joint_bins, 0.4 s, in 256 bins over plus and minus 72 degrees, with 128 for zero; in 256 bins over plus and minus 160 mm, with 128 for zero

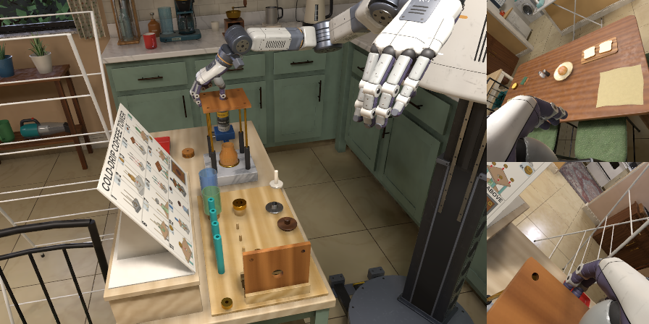R joints -40 55 49 102 46 -64 14, 342 -683 298, -10 -16 -98, 87 -49 0, 58, tips 15 10 124, 24 83 125, 6 83 125, -10 43 56, -22 41 51. L joints 99 29 -74 108 67 -98 74, 539 57 562, 0 0 -100, -100 0 0, 96, tips 15 12 123, 21 -106 124, 4 -106 125, -13 -107 122, -28 -104 102. Torso joints 869. Base. Camera 999 305 773, -53 -67 -52, -76 64 -5

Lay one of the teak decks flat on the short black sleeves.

129 127 126 127 127 130 128 115 128 128 128 128 128 128 128 128 128 128 128 128 128 128 128 128 128 128 128 128 128 128 255 128 128 128 128 128 128 128 128 128 128 128 128 128 128 128 128 128 128 128
